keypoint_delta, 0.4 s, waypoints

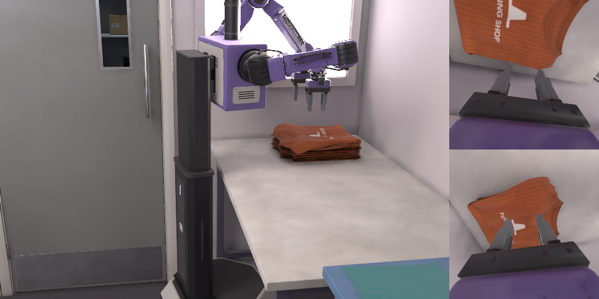R 395 512 2120, 0 100 0, -99 0 -16, 50. L 361 513 2324, 0 100 1, -99 0 -16, 50. Base. Camera 744, 0 31 95, 100 -1 0

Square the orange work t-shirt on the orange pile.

R519510439452505528453476560 L500500500 B500500500
